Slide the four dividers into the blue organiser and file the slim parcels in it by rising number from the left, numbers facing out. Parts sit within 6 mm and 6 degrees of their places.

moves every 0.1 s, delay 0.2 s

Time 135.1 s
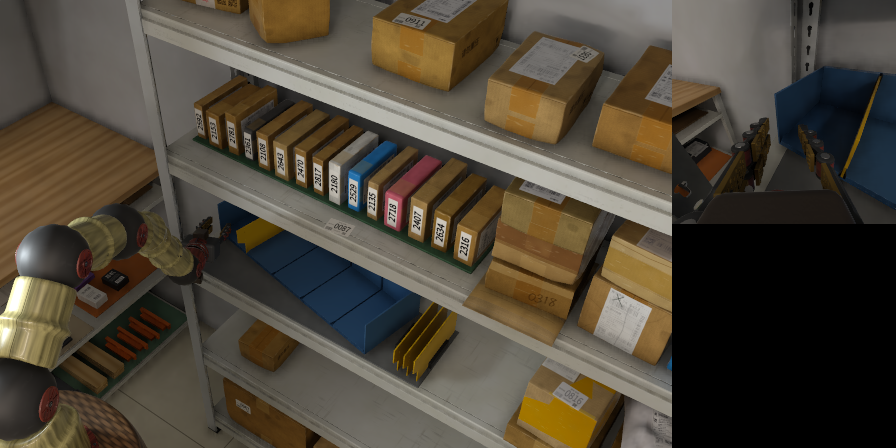C542 R421852639516535592599500483042e397742514

hold
hold
R501498508
R502498517
R503498521
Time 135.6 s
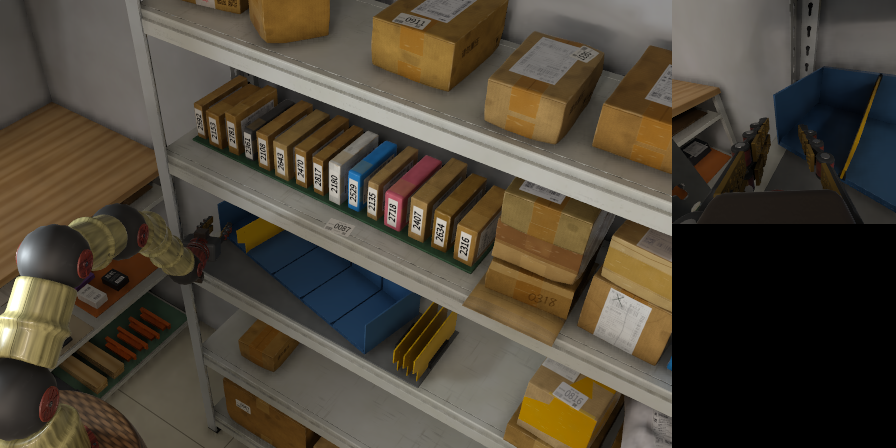C542 R421852639516535592599500483042e397743514

R503498520
R502496520
R502497517
R501497510
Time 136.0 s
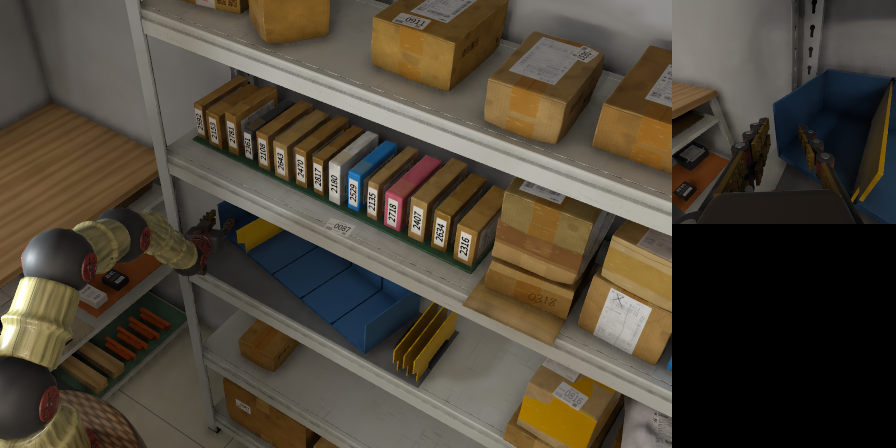C542 R422852649516535592599500483042e397749517

hold
hold
R500497498501500500460
R500498498501500500460
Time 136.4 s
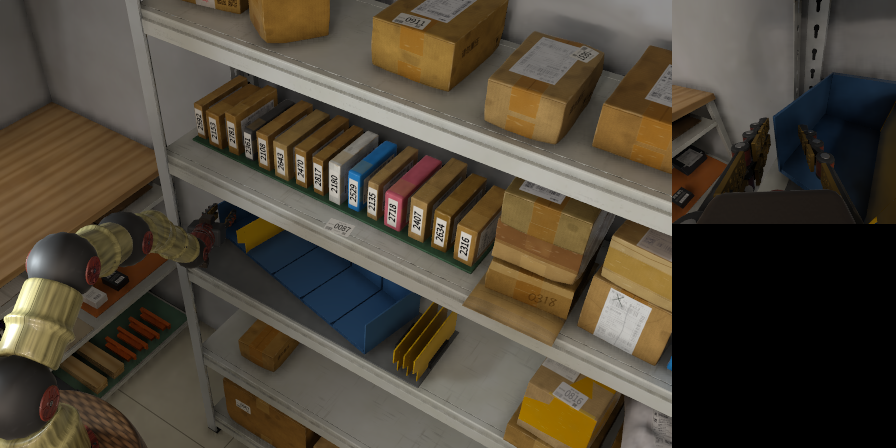C542 R423852653516535592599500483042e397751517

R500498498500500500460
hold
hold
R500498498500500500461
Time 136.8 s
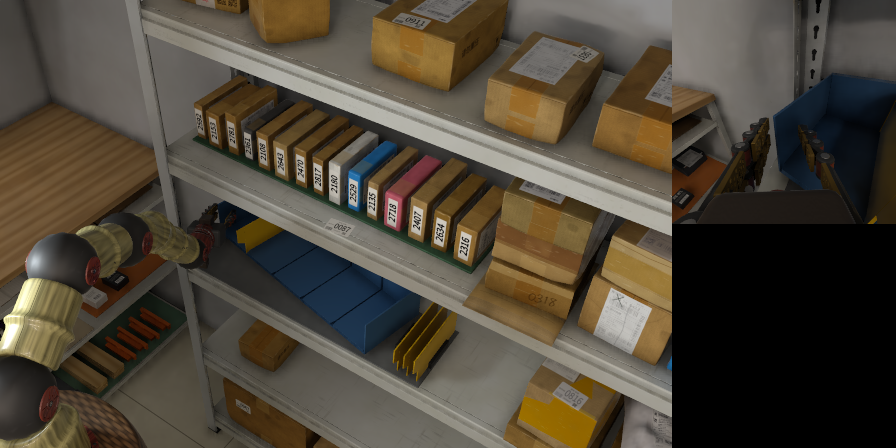C542 R423852653516534593599500483039e397751517

hold
hold
hold
hold
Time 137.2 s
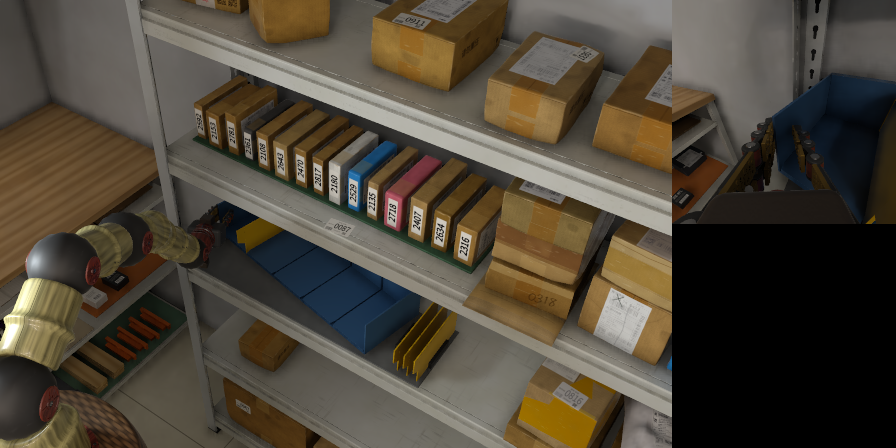C542 R423852653517534592598500482024e397751517

R499497498
R496497492
R493497485
R490497478
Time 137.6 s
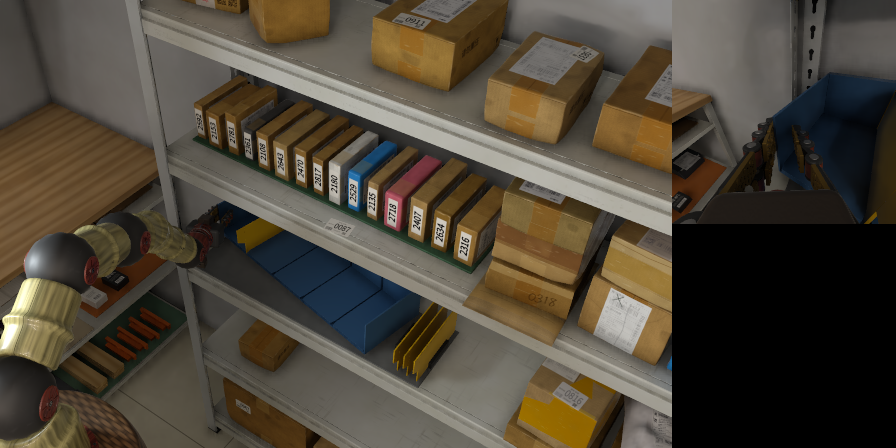C542 R422852652519534592598500480022e396750517

R490497477
R491497478
R492497480
R493497480
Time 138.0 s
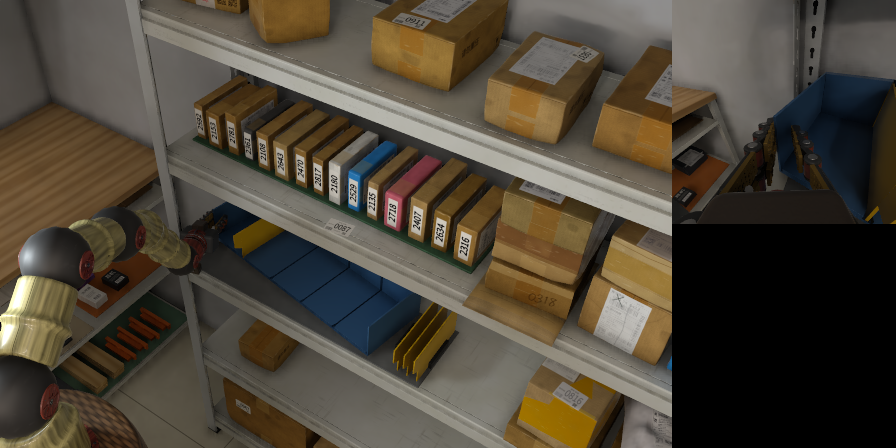C542 R419852645519534592598500480020e394745515

R493497480
R493497479
R493497480
R493497480
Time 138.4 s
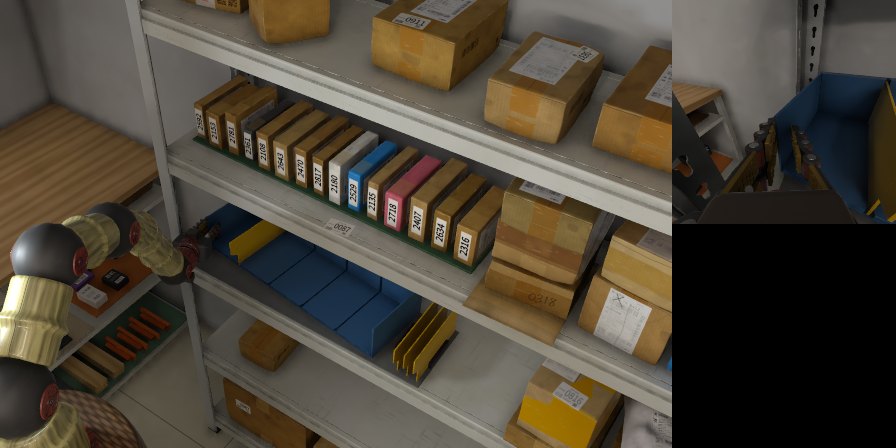C542 R415852636518534592598500480018e393741513

R494497480
R494497480
R494497481
R493497481
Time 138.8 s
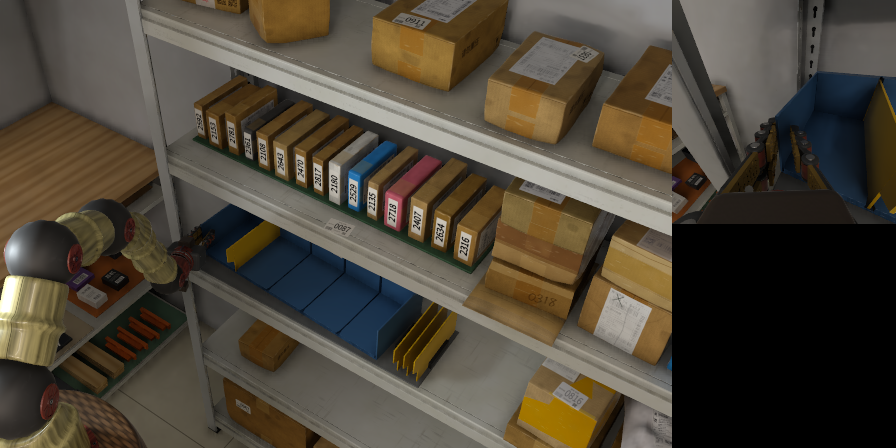C542 R412852630518534592598500480016e391737511

R494497483
R496497489
hold
R499497498
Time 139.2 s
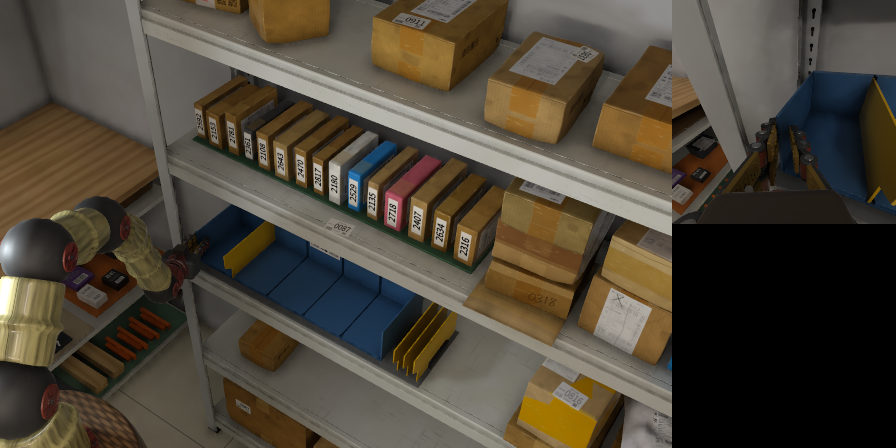C542 R410852623518534592598500480014e390735510

hold
R499497498500497500510
R499497498500497500507
hold
R499497498500496499500
hold
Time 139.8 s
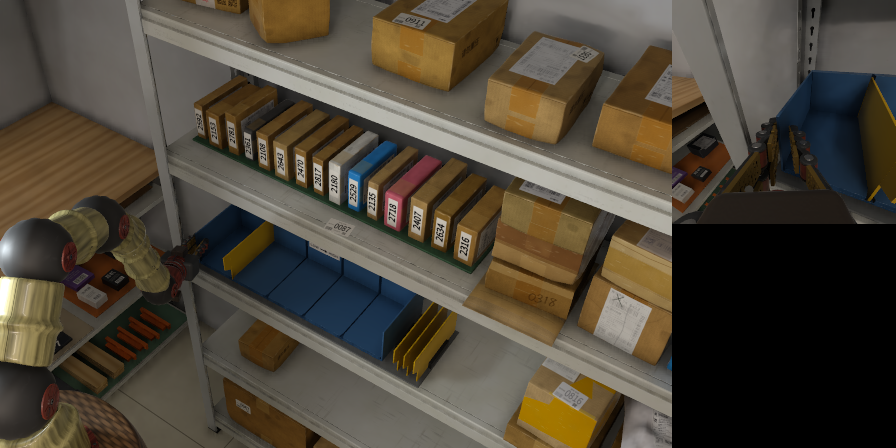C542 R410852622519534592598501480015e390734510

hold
R500498498
R499498489
R498498477
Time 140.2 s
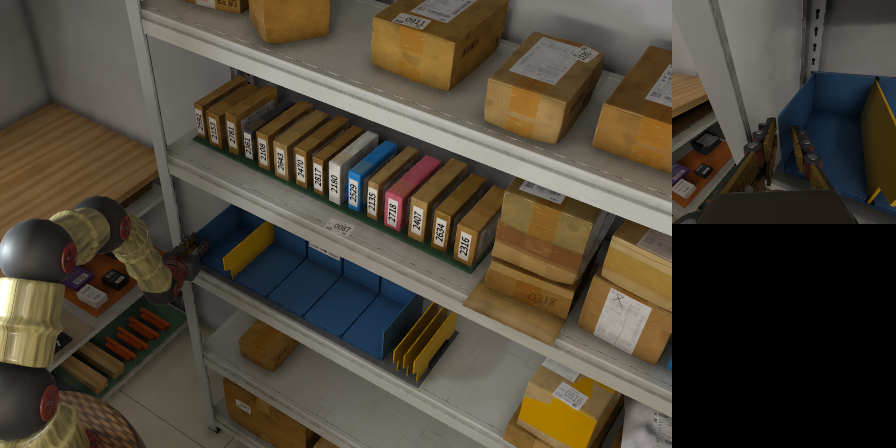C542 R409851622516534593599500483021e391734510

R496495463
R496491455500500500492
R506490453500501500500
R519493455500503500500e512492483
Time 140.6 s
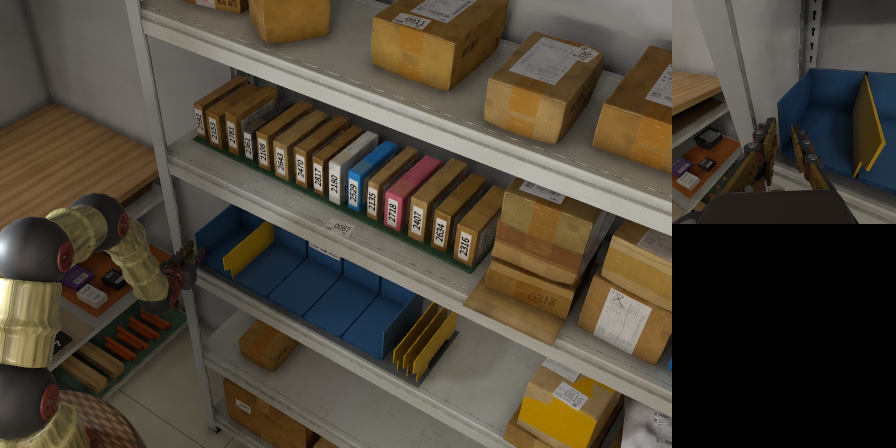C542 R408849606516535592599500483021e391728506

R533497460501504500500
R542498465501505500500
R546499467500505500500
R546498468500505500500
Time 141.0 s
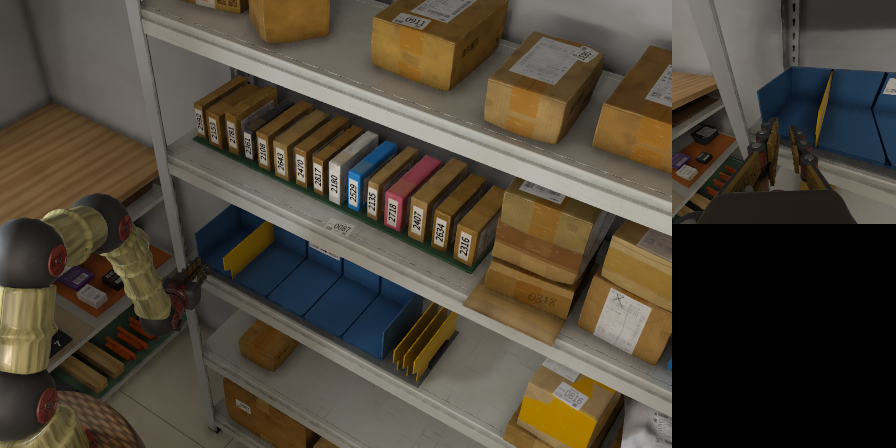C542 R422849590521534592597500478013e398724499

R545498468500505500500
R545498467500505500500
R545498467500505500500
R545498468500505500500
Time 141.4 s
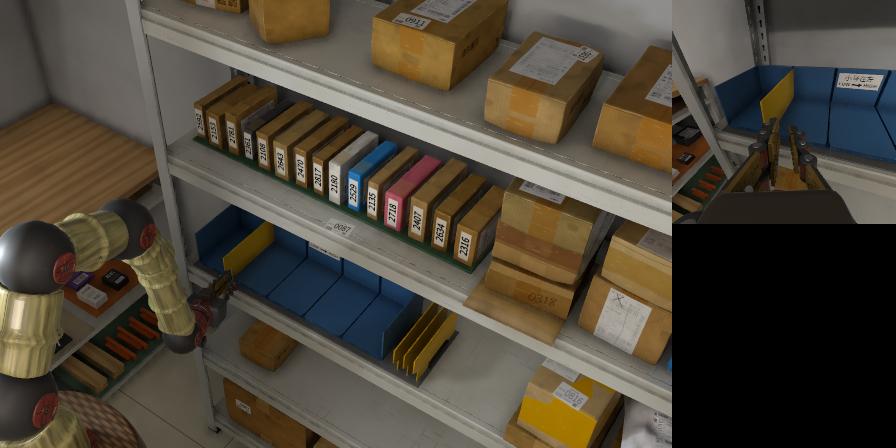C542 R439849578526535590596500472013e410723493

R545499467500505500500
R545499467500505500500
R545498468500505500500
R545498468500505499500
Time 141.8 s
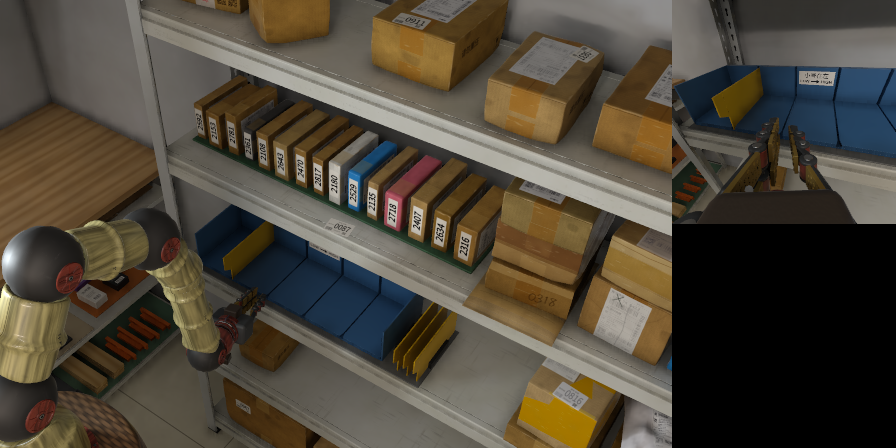C542 R458849565532535588594500466013e423722485

R545498468500505499500
R545498467500505500500
R545498467500505500500
R545499467500506500500
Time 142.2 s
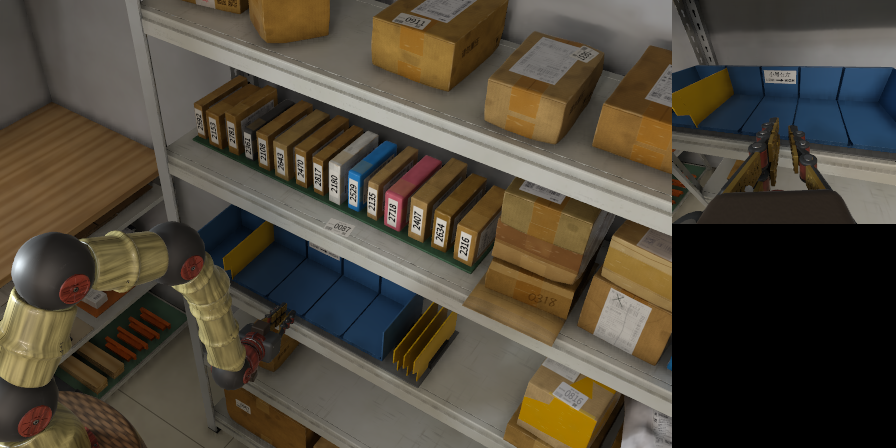C542 R476848551538535586592500460013e434722476

R545498468500506500500
R545497468500505500500
R544498468500505500500
R543499467499505500500
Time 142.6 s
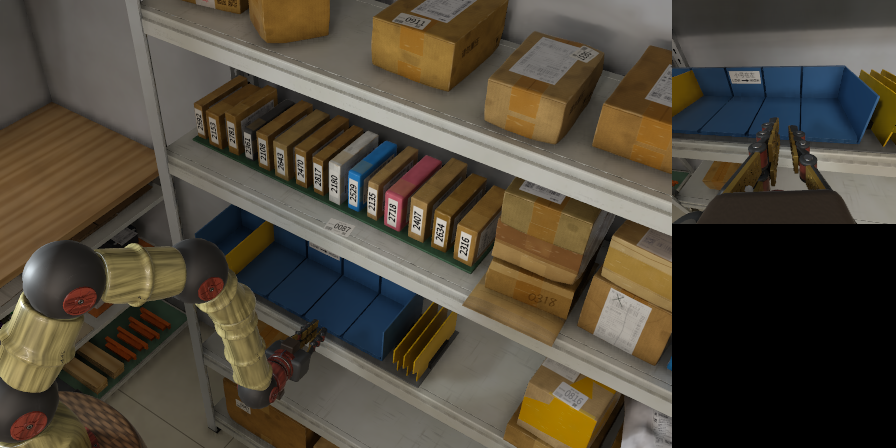C542 R496848538544535583588500453013e445722466

R544498468499505500500
R544497468500505500500
R542498469500505500500
R539498471500505500500
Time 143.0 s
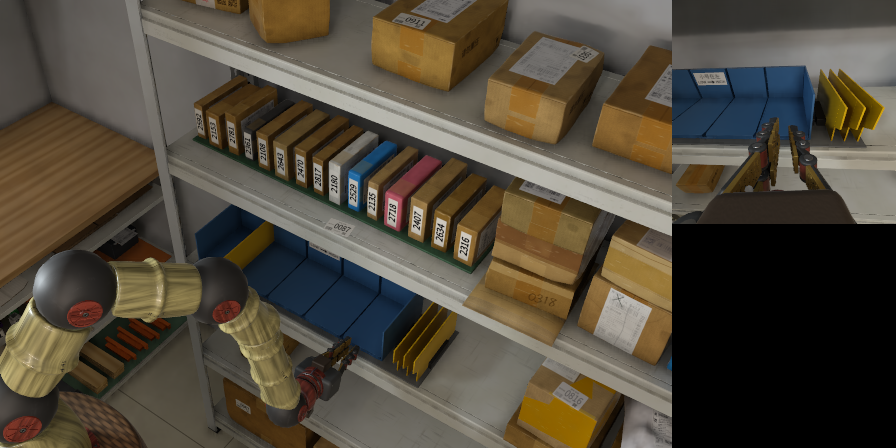C542 R515848524549535580585500448013e453724455

R533497479500504499500
R523499486499503500500
R511498494
hold
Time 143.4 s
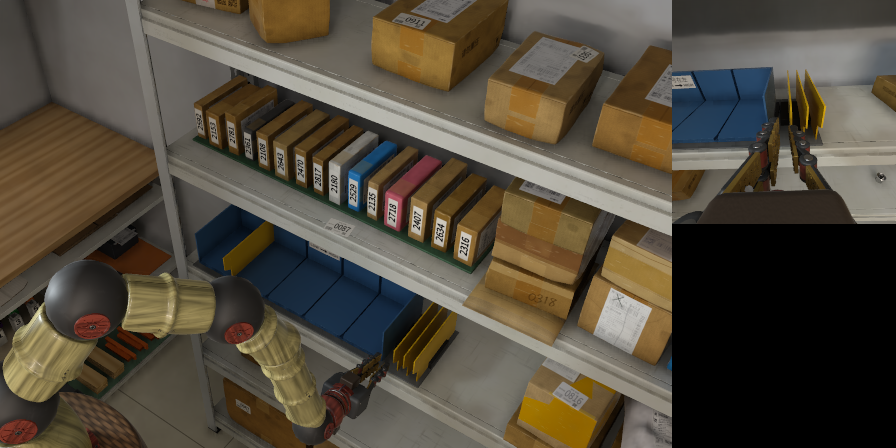C542 R529849515553535577582501443013e459725449

hold
hold
R499498500
hold
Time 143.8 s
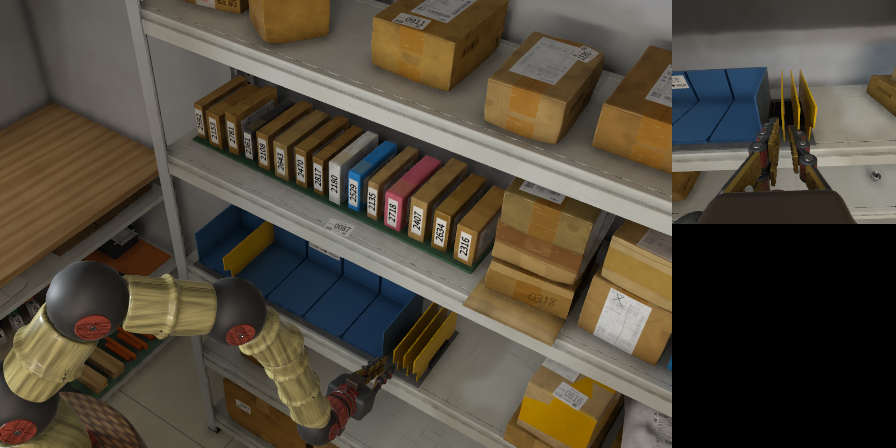C542 R530848514553536577582500443013e459725449

R498499500
R497499500
hold
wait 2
R503498507
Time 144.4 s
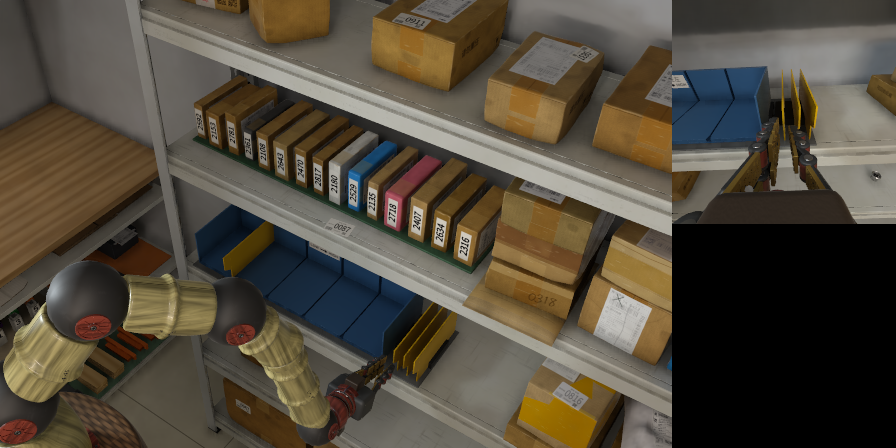C542 R530849514553536577582500443013e459725449

R507498514
R509499517500500499500
R509499516
R508499514
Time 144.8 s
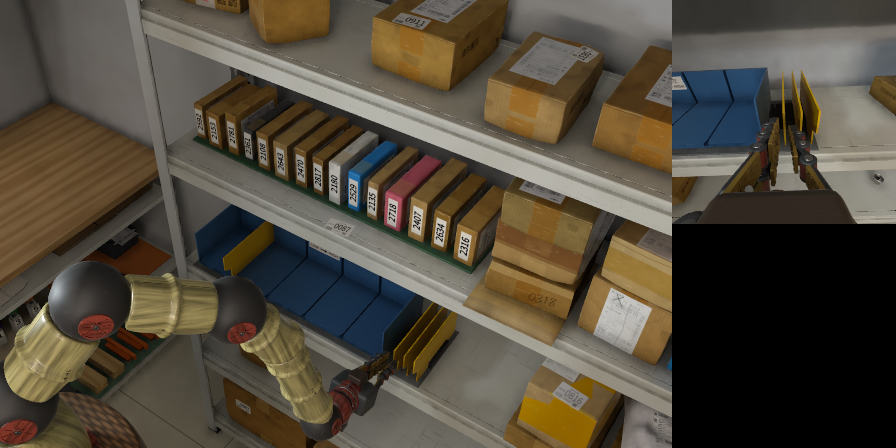C542 R532849519553536577582500443013e459727451

R508498512
R504498508
hold
hold
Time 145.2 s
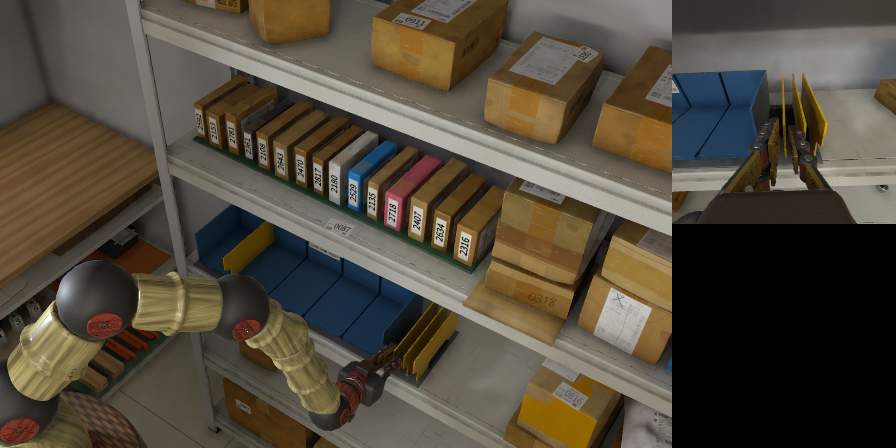C542 R536849524554535577582500443013e460729454

R499497499500500500487
hold
R499498500
hold
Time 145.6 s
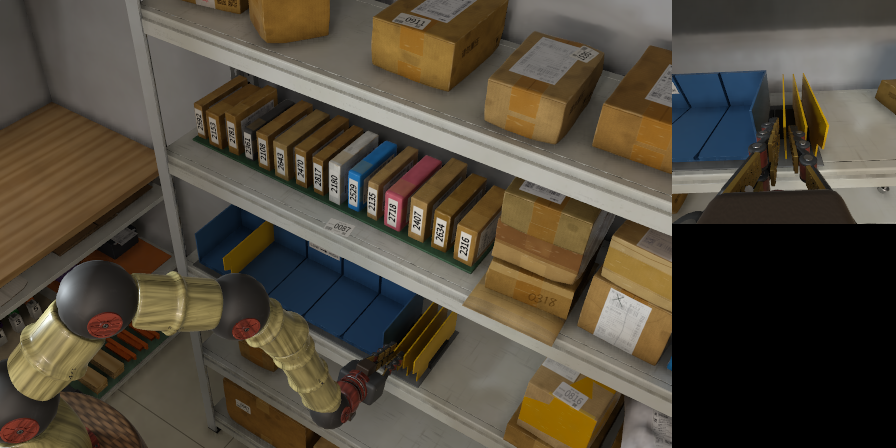C542 R536849524554535577582500443013e460728454

hold
hold
hold
hold
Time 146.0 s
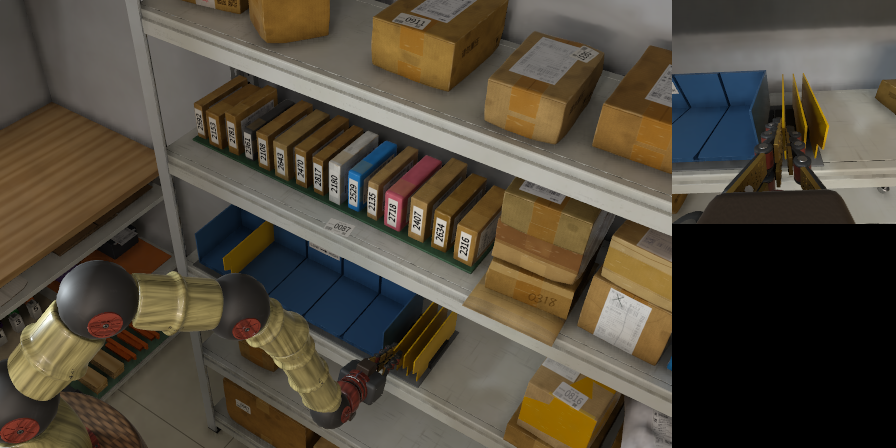C542 R536849524554535577582500443003e460729454

hold
hold
R497497498
R492495490
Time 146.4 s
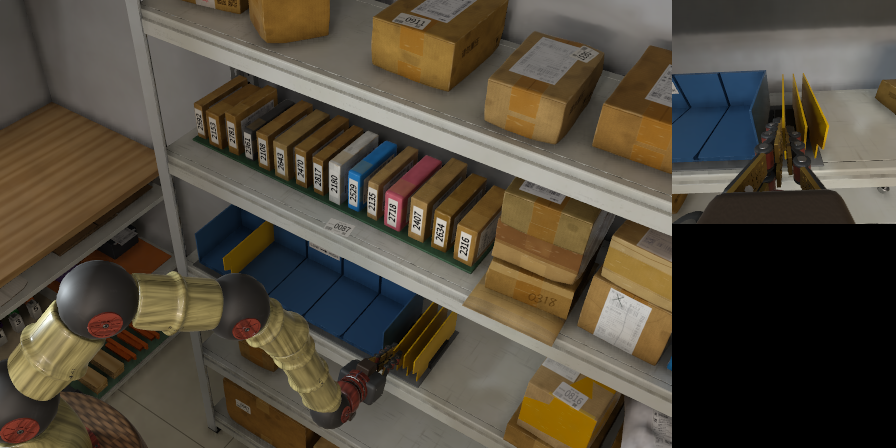C542 R536849524554536577582500443002e460729454

R485493480
R477492468
R471493459
R469495455
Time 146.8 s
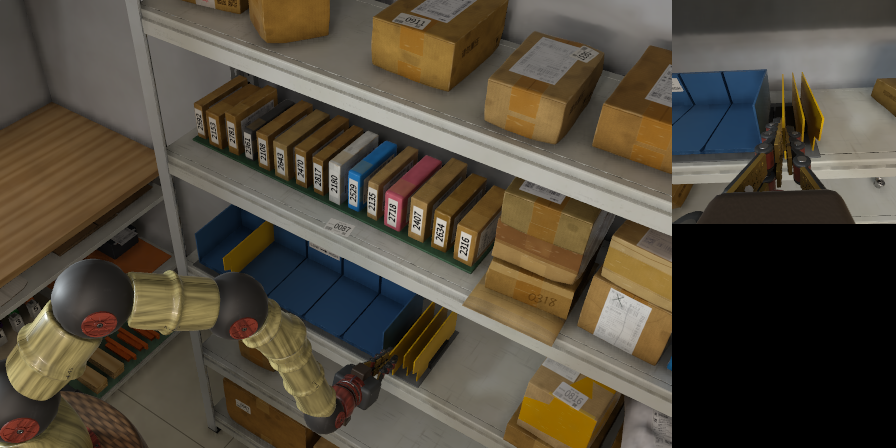C542 R531848517554536576582500443002e459724450

R468496454
R468496454
R467495455
R465495460
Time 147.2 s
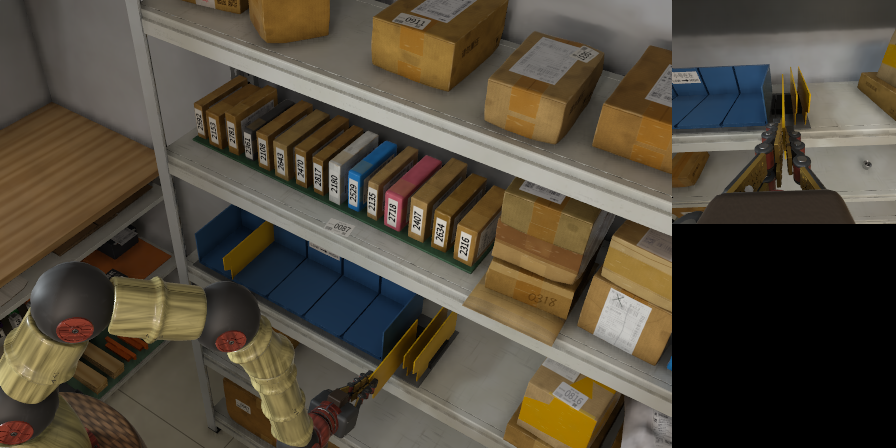C542 R517846497554536576582500443002e457719439

R461496469e489498479
R456497493
R453498517
R452499531
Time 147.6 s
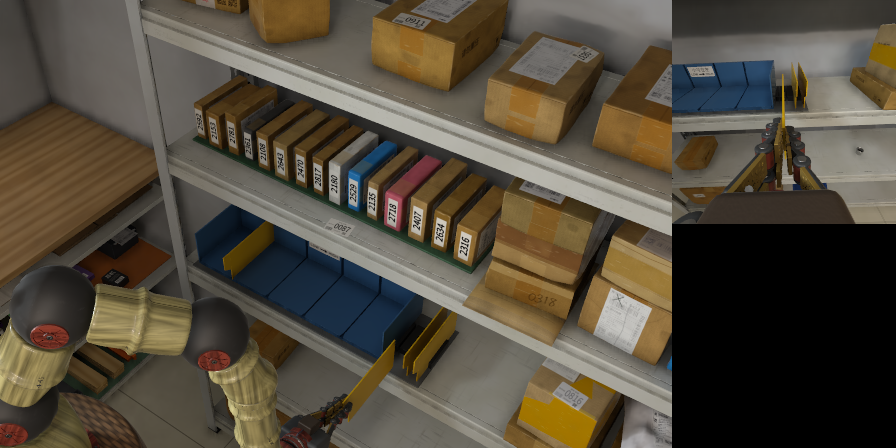C542 R501845486553536577582500443002e453716431

R452499533
R452499532
R452498530
R452498530
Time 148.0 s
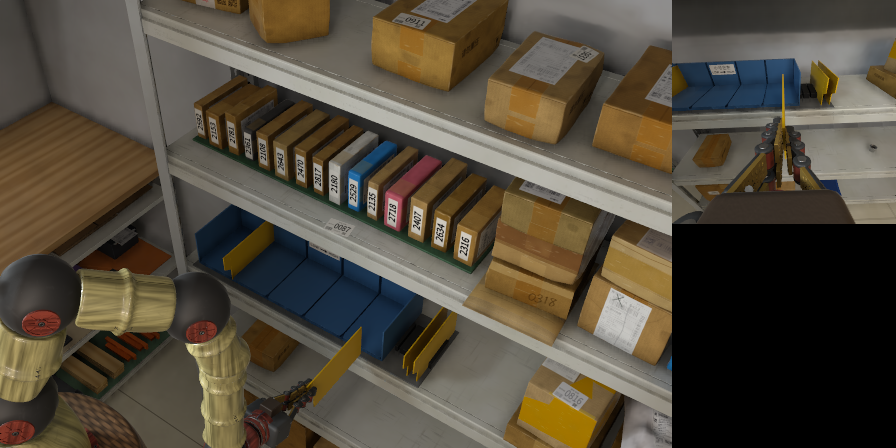C542 R479845501554536576582500442002e444716446

R452498531
R453498532
R452499531501499500500
R452498531
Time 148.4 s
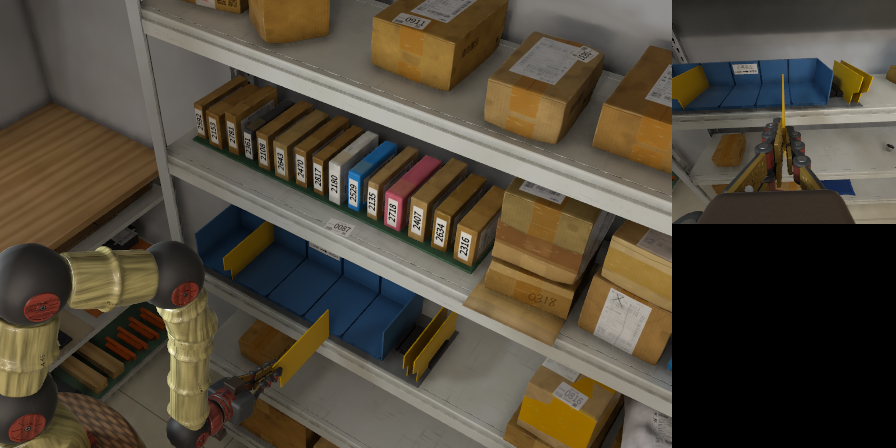C542 R462845513554536576582500442002e430716465

R452498531501498499500
R453498531
R453499530501499500500
R454498529
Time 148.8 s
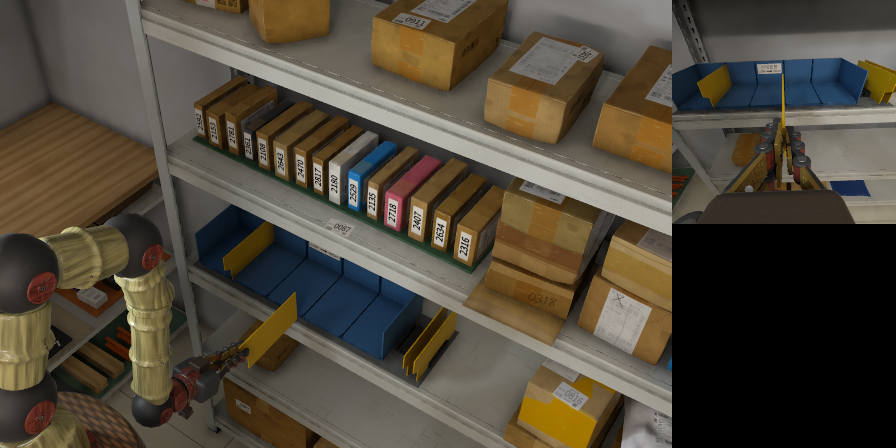C542 R442845526553535577582499443002e409717481

R458498528
R472498526
R487498522
R498498512
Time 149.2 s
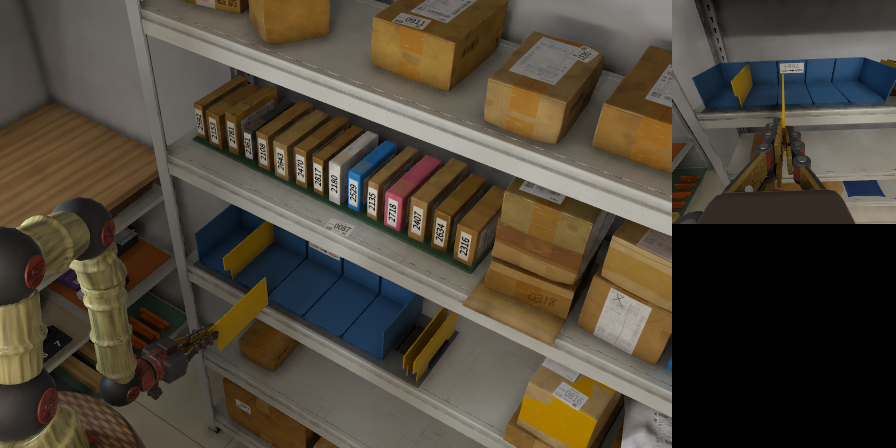C542 R425845539554534577582499443002e389717489

R501498503
hold
Re500501513
Re500501513
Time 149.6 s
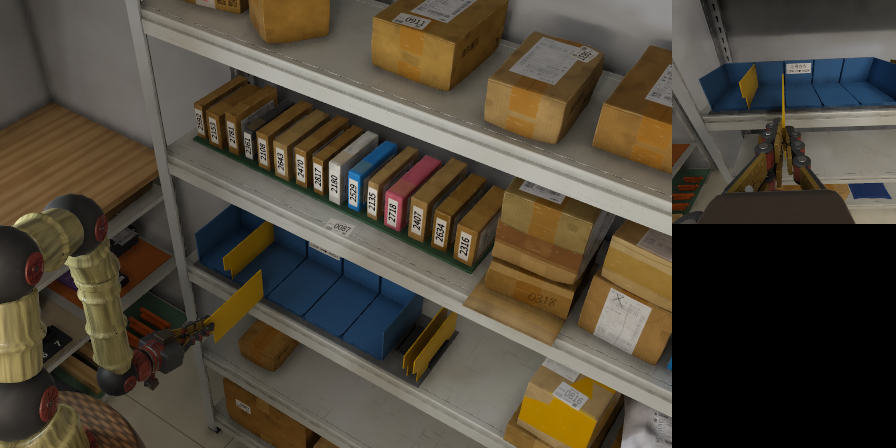C542 R425845542553535577583500444002e388716490

hold
hold
hold
hold
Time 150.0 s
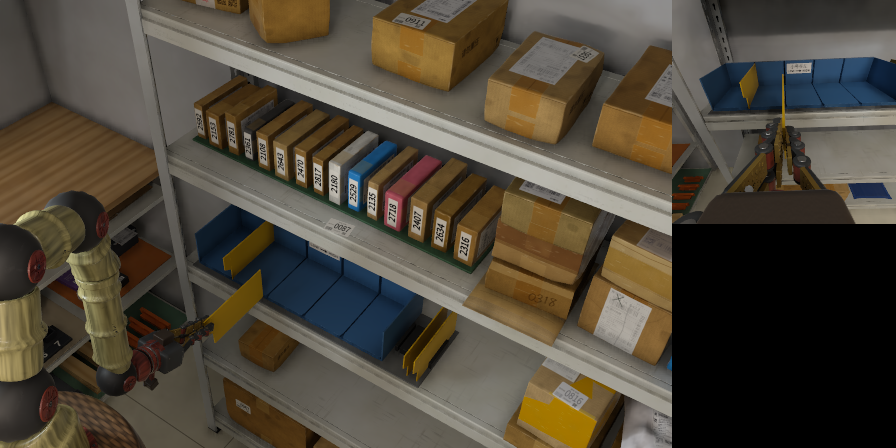C542 R425845542553535577583500444002e388716492

R501498498
R502498497
hold
hold
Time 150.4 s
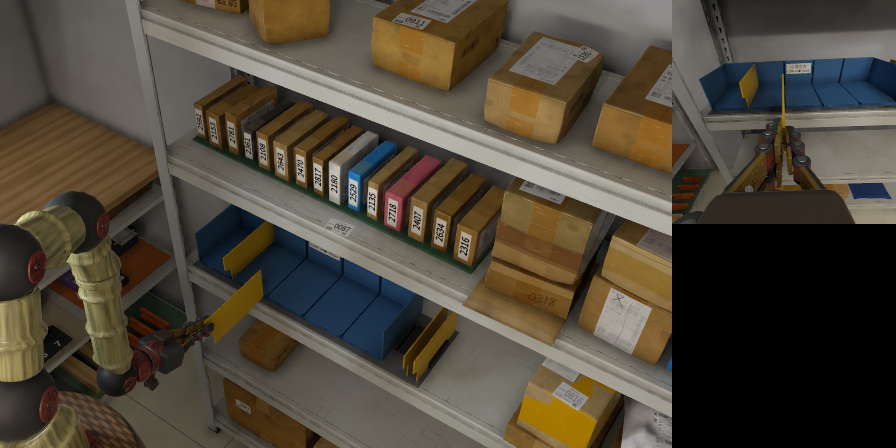C542 R425845542553535577583500444002e389716492

hold
R500499499
R500501500
R501502501
R502502502500501500500
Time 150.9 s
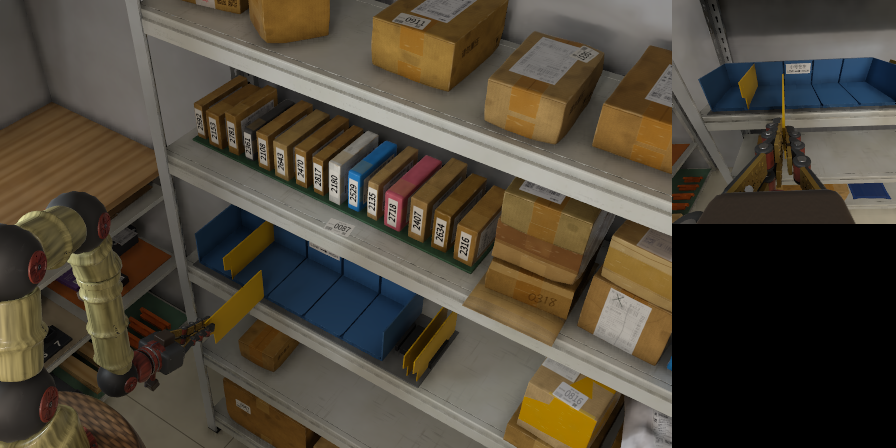C542 R425845542553535577583500444002e389717492

R502502503
R502502503
R503501502
R504499503
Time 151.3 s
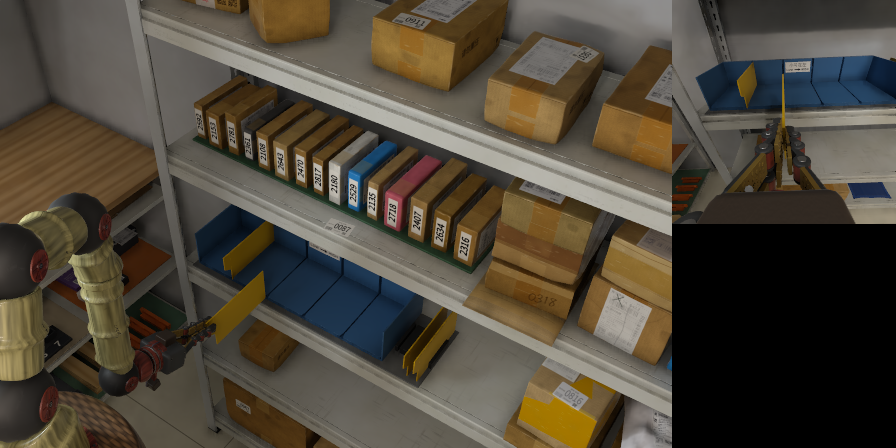C542 R426847543554535577582500443002e389718493

R504498504
R503498504
R503499503
R503499503
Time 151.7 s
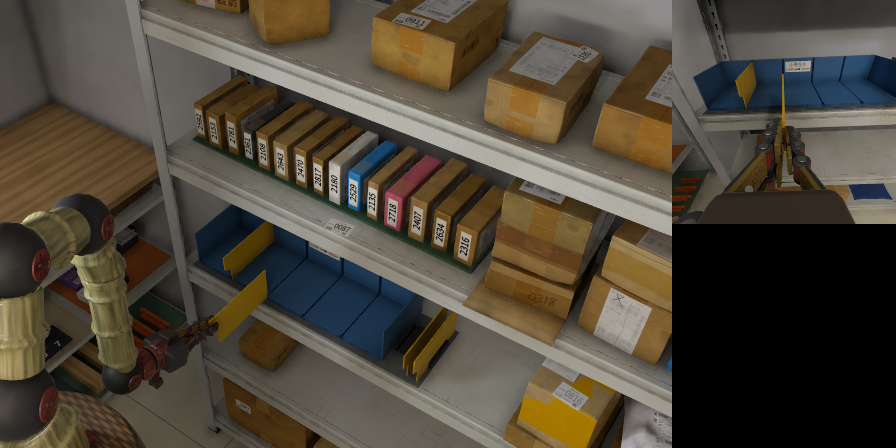C542 R427847545554535577582500443002e390719493

R504498503
R504498503
R503498503
R502498502
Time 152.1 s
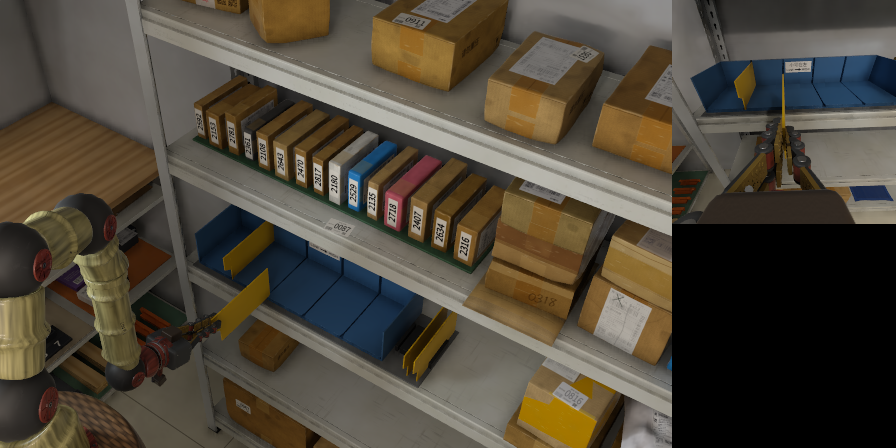C542 R429848547554535577582500443002e391719493

hold
hold
hold
hold
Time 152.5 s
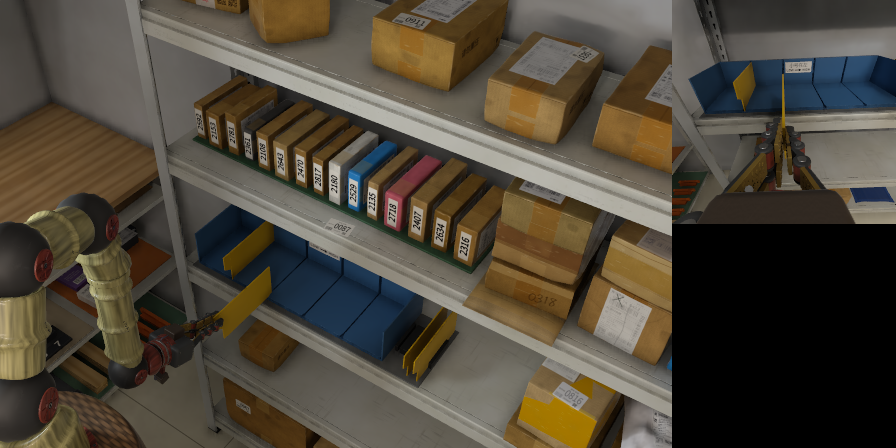C542 R429848548554535577582500443002e392719493

hold
R500498499
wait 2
R506498509
R513499519
R520499528
R523499531
R524497533
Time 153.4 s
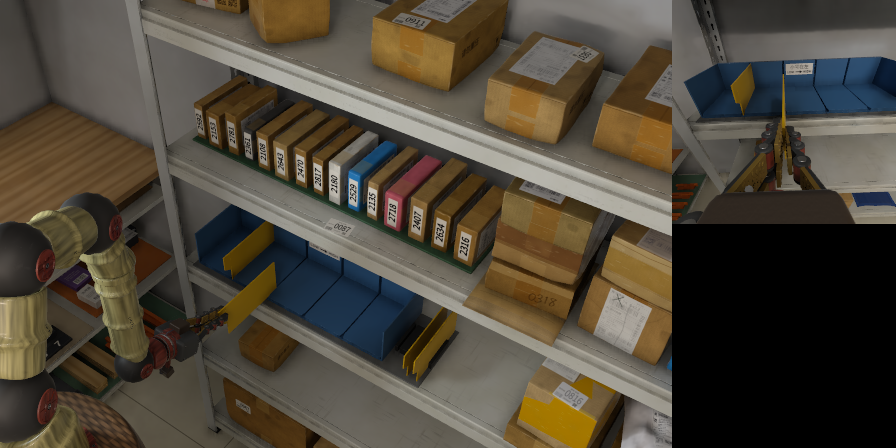C542 R434848555554535577582499443002e395720495

R523497532
R523497533
R523498533
R521499530
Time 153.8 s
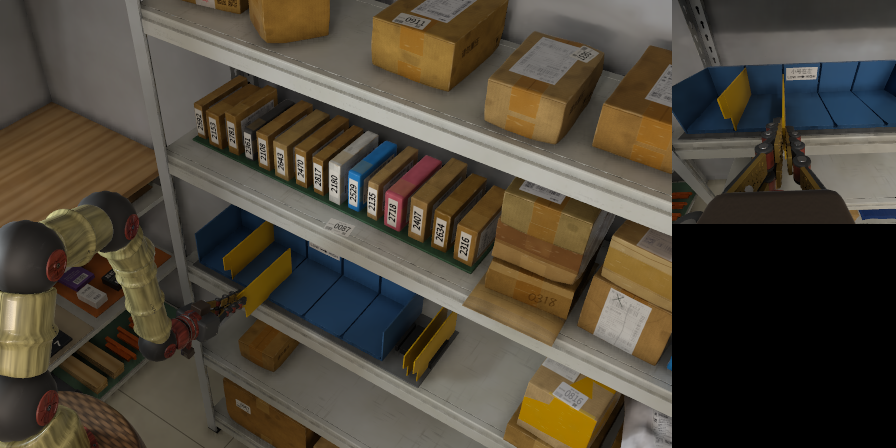C542 R444848570554536576582499443002e401721497

R517498525
R512498517
R507499510
R503499504
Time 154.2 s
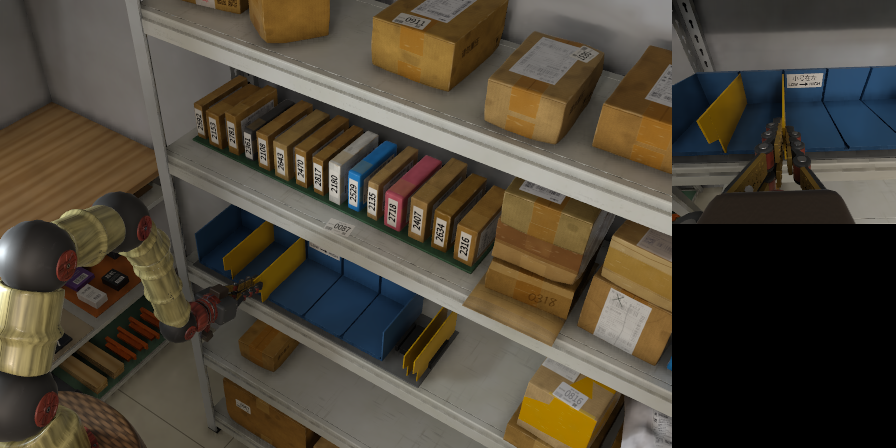C542 R453848581554535577582499443002e405723499

hold
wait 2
R500499501
R501499503
R502499504
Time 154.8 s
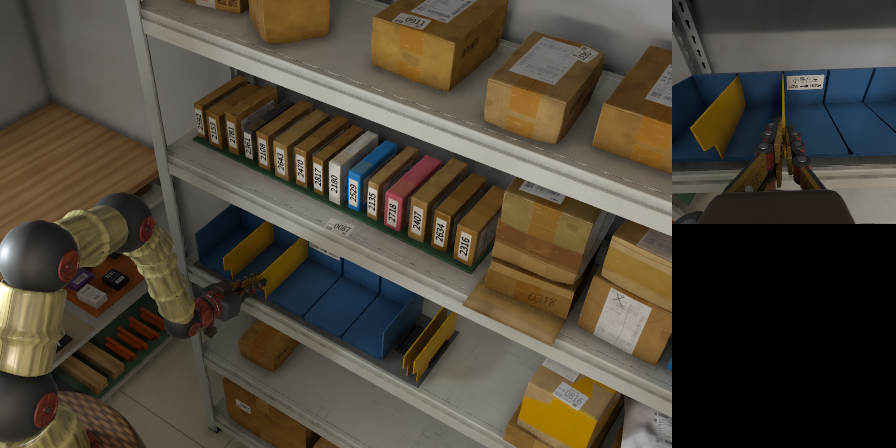C542 R453848582554535576582499443002e405724500

R502499504
R498498498
R498498497
hold
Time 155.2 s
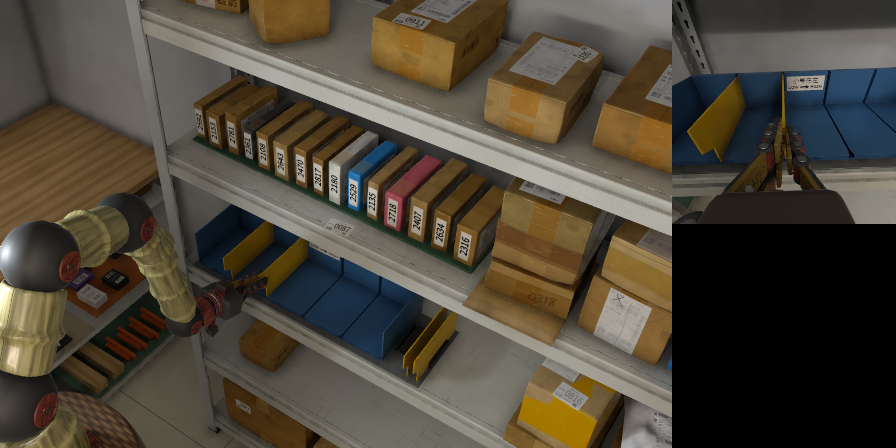C542 R454848583554535576582499443002e406724500

hold
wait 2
R500498498
hold
hold
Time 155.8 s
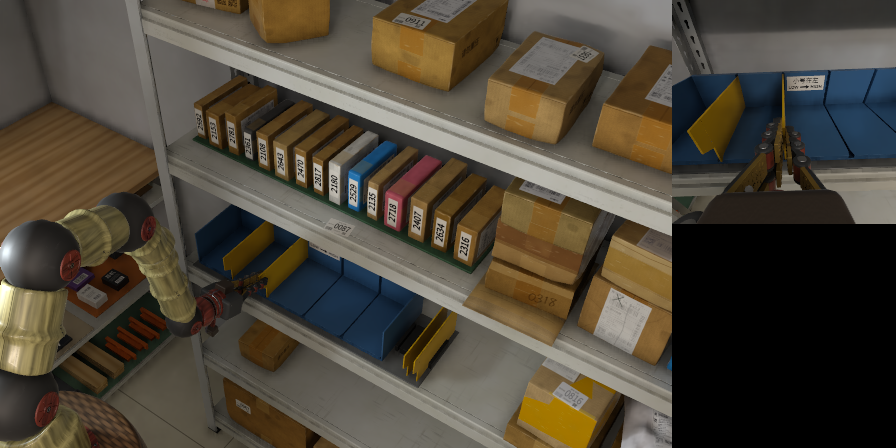C542 R454848583554535577582499443002e406724500

hold
R500498498500500500510
R500498498500500500509
hold
hold
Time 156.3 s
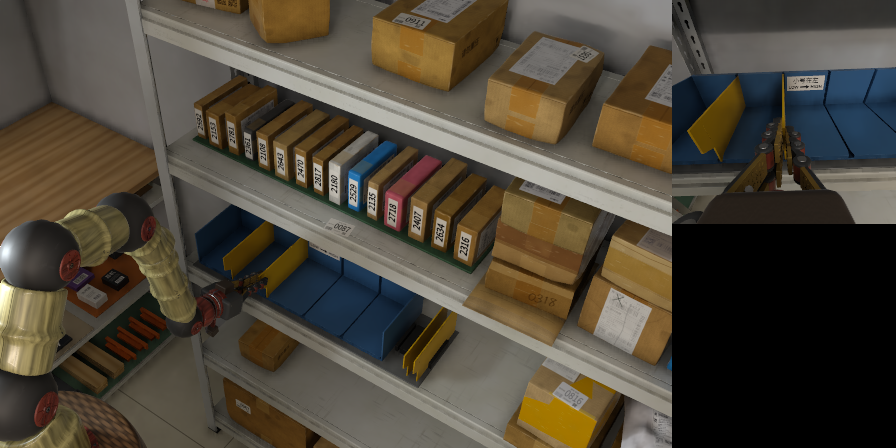C542 R454848583554535577582499443002e406724500

R500498499
hold
hold
hold
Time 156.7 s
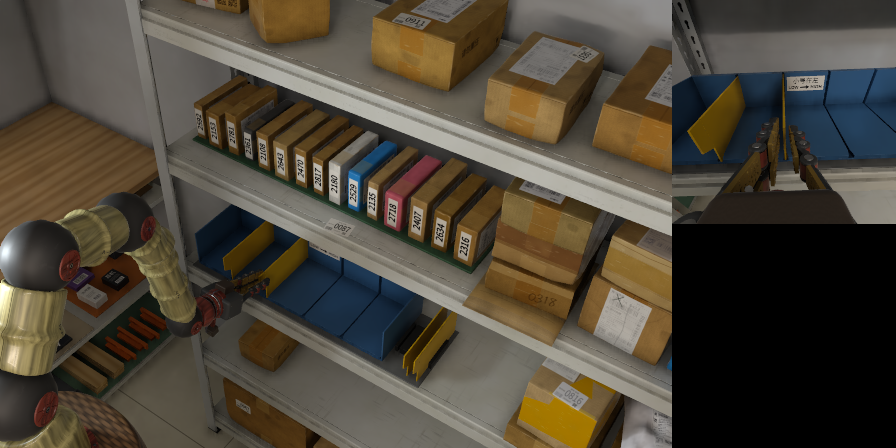C542 R454848583554535577582499443015e406724500

R497498494
R489498484501500500500
R486499473
R493499462
R509498458
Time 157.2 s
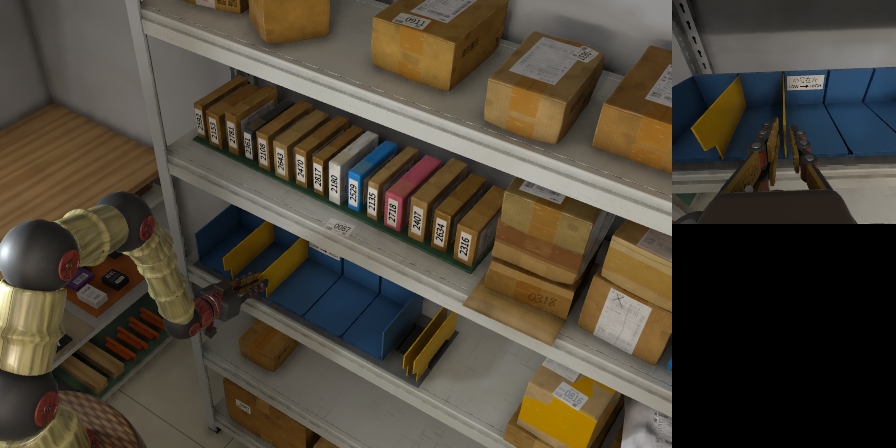C542 R451848579554535577582500443015e404723498

R529499460
R543499464
R549499467
R548499466
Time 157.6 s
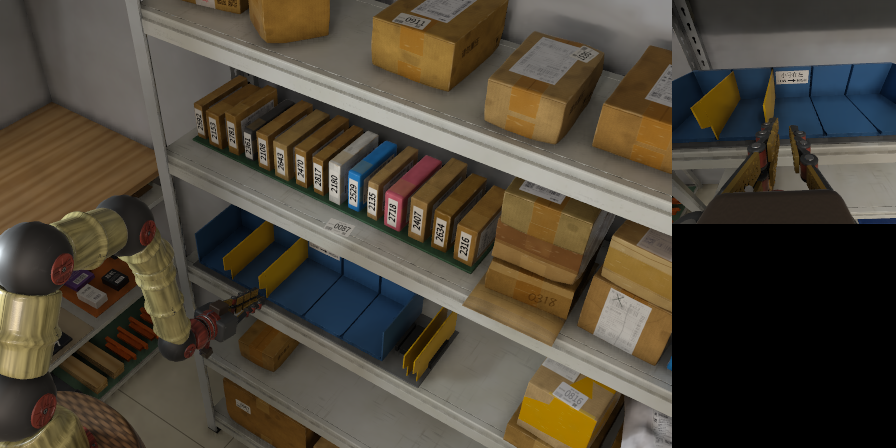C542 R460848561554535577582500443015e414721491

R547499466
R547498465
R547498466
R548498466
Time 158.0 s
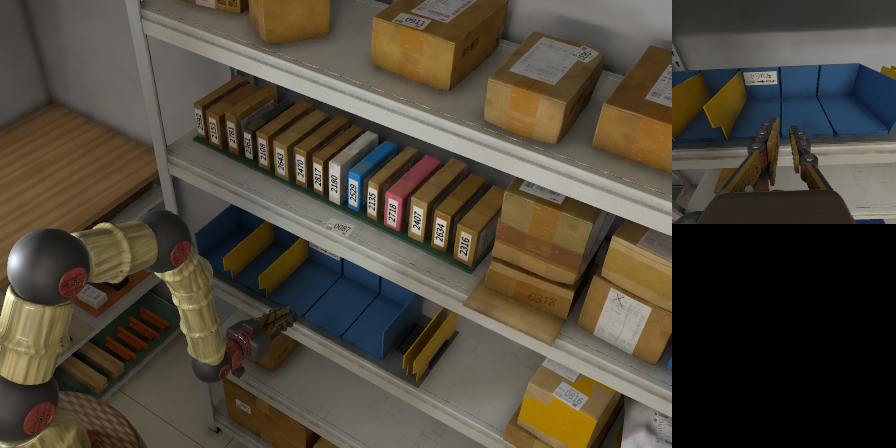C542 R477848549553535577582500443015e431721480

R548498467
R548498467
R547498467
R546499466
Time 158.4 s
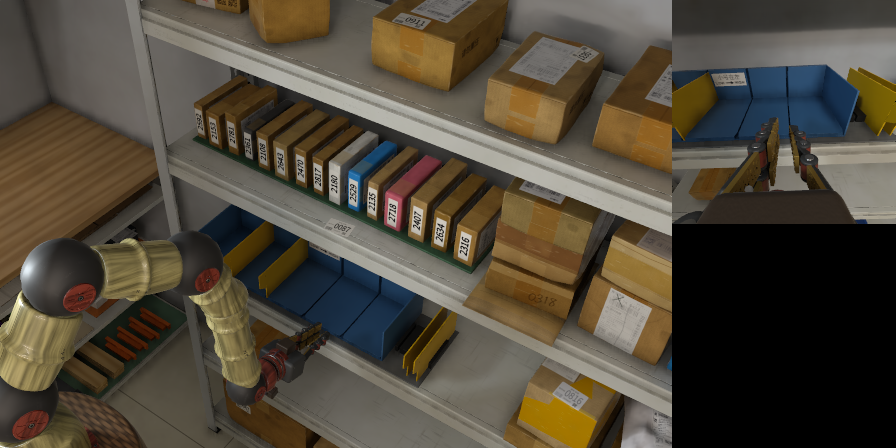C542 R500848534553534577582500443015e445722467

R547497467
R545498467
R545497468
R540499472499500500497
